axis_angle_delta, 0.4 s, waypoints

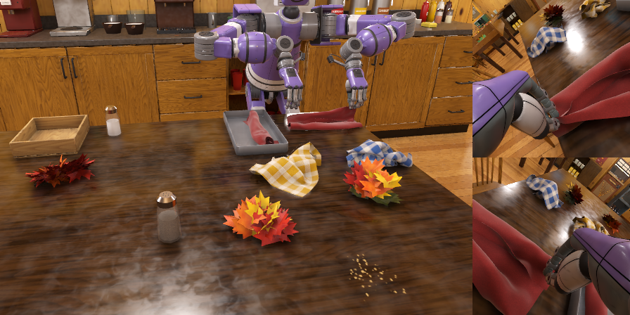R 479 -85 825, 0 0 -100, 100 6 0, 0, tips 15 49 121, 22 55 125, 4 53 124, -12 52 122. L 488 146 813, 1 0 -100, -100 5 -1, 0, tips 16 -42 123, 21 -56 125, 4 -54 124, -13 -51 122. Base. Camera 1755 -535 1258, -88 16 -44, 18 98 0

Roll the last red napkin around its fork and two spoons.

right position: 0.8 0.0 0.2; rotation: 0.29 -0.70 0.66 0.1; thumb: 0.1 -0.4 0.3; index: -0.1 -0.4 0.0; middle: 0.0 -0.2 0.1; ring: 0.0 -0.1 0.0
left position: 0.6 0.0 0.1; rotation: -0.79 -0.61 0.06 0.1; thumb: 0.1 -1.3 -0.6; index: -0.1 1.1 -0.4; middle: 0.0 0.4 -0.2; ring: 0.0 0.0 0.0
base: 0.0 0.0 0.0
